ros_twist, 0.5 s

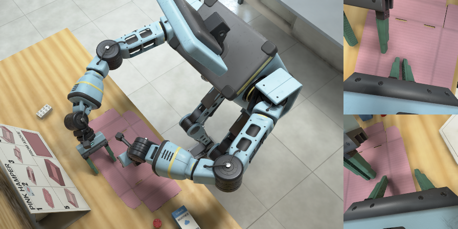R 659 -23 818, -3 69 -72, 100 -2 -6, 73. L 570 8 818, 7 -43 -90, -100 0 -8, 9. Base. Camera 828 610 2146, -33 -41 -85, -78 62 0

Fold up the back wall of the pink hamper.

right_twist: {linear: {x: -0.021, y: 0.002, z: 0.008}, angular: {x: 0.00, y: 0.00, z: 0.00}}
right_gripper: {position: 0.072}
left_twist: {linear: {x: 0.004, y: -0.002, z: -0.002}, angular: {x: 0.00, y: 0.00, z: 0.00}}
left_gripper: {position: 0.009}
cmd_vel: {linear: {x: 0.000, y: 0.000}, angular: {z: 0.000}}
